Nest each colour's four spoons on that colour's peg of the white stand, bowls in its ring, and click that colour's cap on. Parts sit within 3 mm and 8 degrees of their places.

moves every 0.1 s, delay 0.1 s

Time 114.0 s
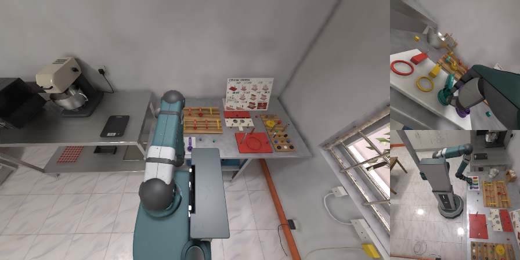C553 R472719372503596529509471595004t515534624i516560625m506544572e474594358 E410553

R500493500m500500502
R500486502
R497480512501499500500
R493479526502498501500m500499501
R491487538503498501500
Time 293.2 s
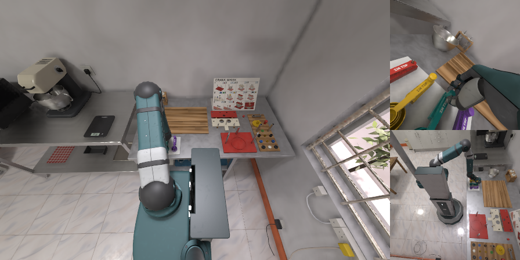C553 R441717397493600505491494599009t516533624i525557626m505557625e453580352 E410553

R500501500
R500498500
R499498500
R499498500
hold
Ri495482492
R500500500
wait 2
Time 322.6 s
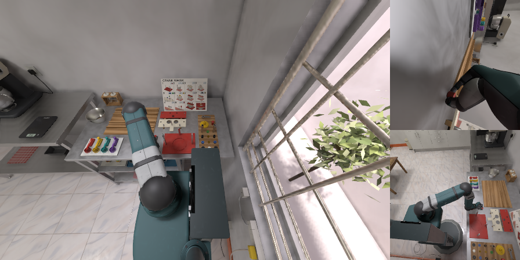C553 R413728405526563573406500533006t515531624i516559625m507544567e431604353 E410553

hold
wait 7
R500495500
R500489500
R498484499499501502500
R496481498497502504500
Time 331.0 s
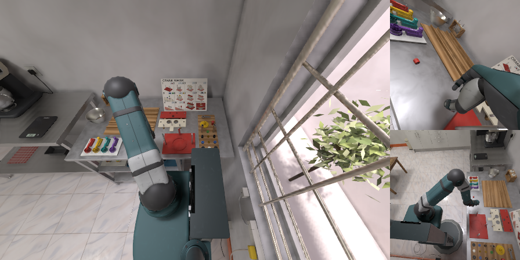C553 R415706381500600500459500591017t515524624i515569625m506544574e438568340 E410553

hold
hold
hold
hold
R501500500 B502500500
B507500500
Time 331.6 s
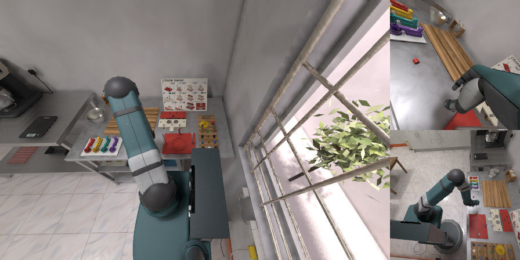C553 R415706382500600500459500591017t515524624i515569625m506544574e438568340 E410553

B515500500
B523500499
B531500499
B538500499
B545500499
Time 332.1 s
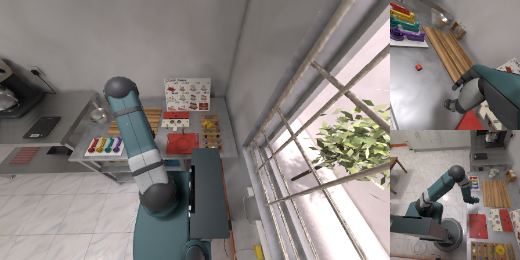C553 R415706382500600500459500591017t515524624i515569625m506544574e435568340 E410553

B551500499
B557500499
B561500499
B565500498
B568500498
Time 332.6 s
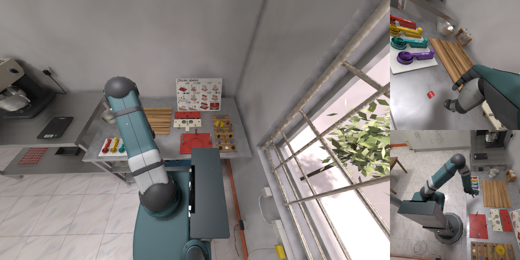C553 R415706382500600500459500591017t515524624i515569625m506544574e434568340 E410553

B570500498
B571500498
B571500498
B569500498
R500500500 B568500498
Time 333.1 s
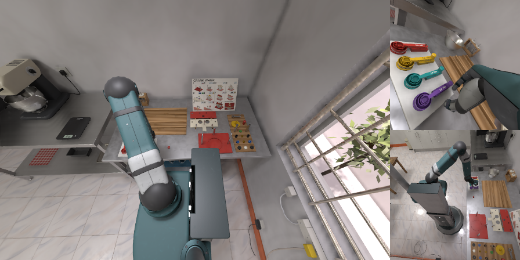C553 R415706382500600500459500591017t515524624i515569625m506544574e435568340 E410553

B565500498
B562500498
B557500499
B551500499
B545500499
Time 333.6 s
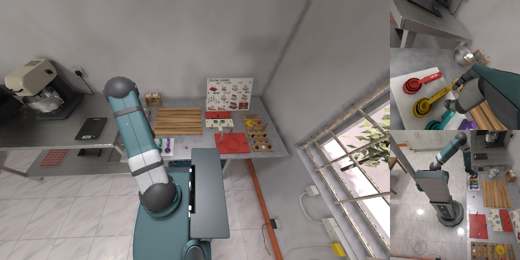C553 R416707382500600500459500591017t515524624i515569625m506544574e436568340 E410553

B539500499
B532500499
B525500499
B516500500
B508500500
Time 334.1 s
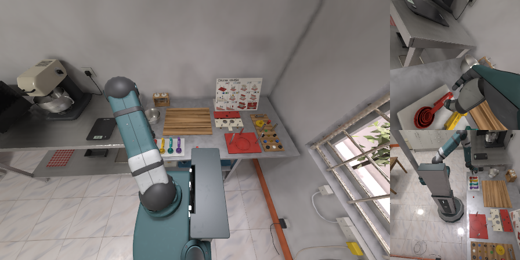C553 R416707382500600500459500591017t515524624i515569625m506544574e438568340 E410553

hold
hold
hold
hold
R521501505502501498500
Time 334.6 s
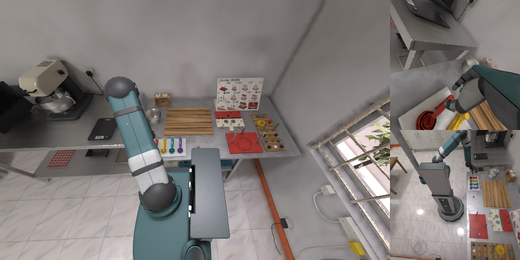C553 R415706382500600500459500591017t515524624i515569625m506544574e438568340 E410553

R543501510504503495500
R552501511504503494500
R552502509504503494500
R552502508504504493500
R553502506504504493500
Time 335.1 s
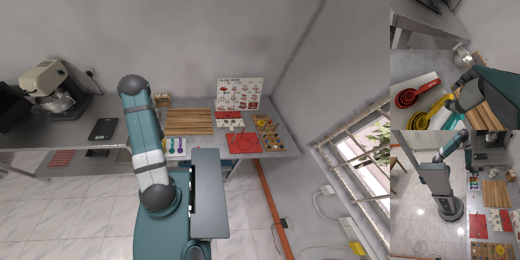C553 R438707386509599506463498593017t515524624i515569625m506544574e452568345 E410553

R554502503503504493500
R554502501503503492500
R554502499503503492500
R554502497502504492500
R554502495502504492500
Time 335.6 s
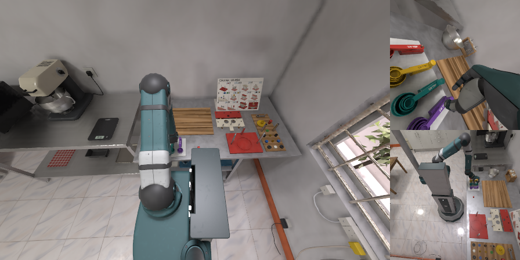C553 R467708387523597511469497595017t515524624i515569625m506544574e468570347 E410553

R553502493502504492500
R552502490501504491500
R552503488501504491500
R549509487500504492500
R542516488500503493500
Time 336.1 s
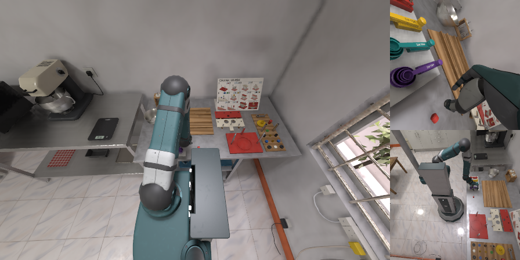C553 R495710382538592511476499597017t515524624i515569625m506544574e485573347 E410553

R526520493500502495500
R511520497
R503513499
hold
hold
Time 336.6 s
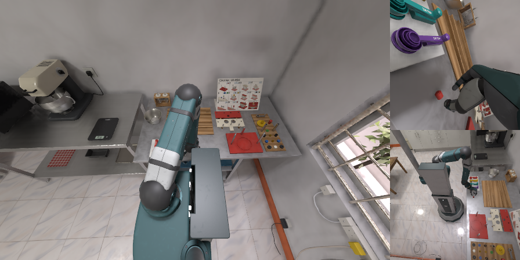C553 R504718379544589509479500598017t515524624i515569625m506544574e491581349 E410553

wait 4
R499500500
hold
hold
hold
R501507500500501501500
R501515500
R500518500500501501500
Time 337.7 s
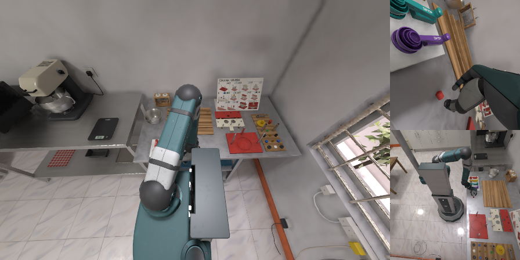C553 R504720380543590509479500598017t515524624i515569625m506544574e492584351 E410553

R500517500
R500514499
R500511500
hold
hold
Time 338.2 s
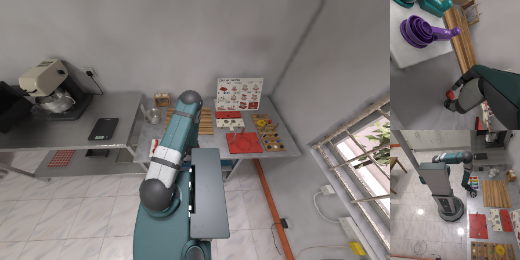C553 R504728379543590509480500598017t515524624i515569625m506544574e492591353 E410553

R500500500
hold
Rt500504500i500495500
hold
Rt500504500i500494500
R500501500t500504500i501494500
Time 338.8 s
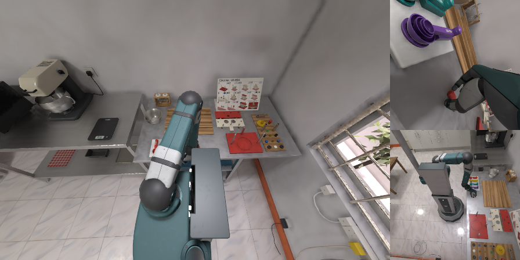C553 R504728379543590509480500598012t515528624i515566626m506544574e492591353 E410553

Rt500504500i501494500
Ri501494500
Rt500501500i501493500
Rt500502499i501495498m500500499
R500501499t500507498i501492497m500500497
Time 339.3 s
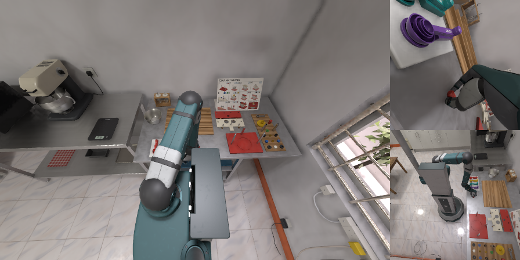C553 R504728380543590509480500598007t515530625i516561627m506544575e492591353 E410553

Rt501511497i502490496
Rt501510497i501492497m500500497
Rt501508498i501494498m500500497
Rt501509498i501492498m500500497
Rt500505499i500495499m500500497
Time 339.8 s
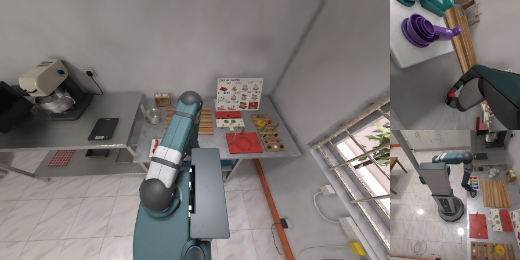C553 R504728379543590509480500598006t515531624i516560625m506544570e492591353 E410553

Rt500504499i500496499m500500497
Rt501506498i501495498m500500497
Rt501504499i501496499
Rt501505499
Rt500505499
